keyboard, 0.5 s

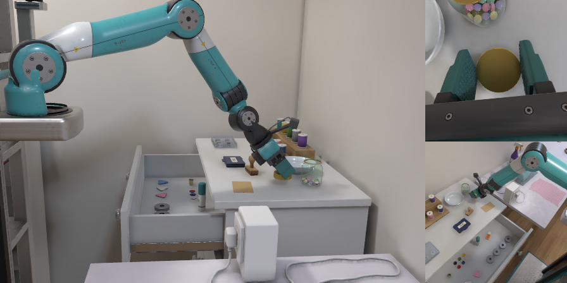R 212 359 1163, 66 75 5, 8 0 -100, 50. Camera 1229, 1 24 97, 100 -2 0

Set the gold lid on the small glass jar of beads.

> d56 r64 w15 e4 x10
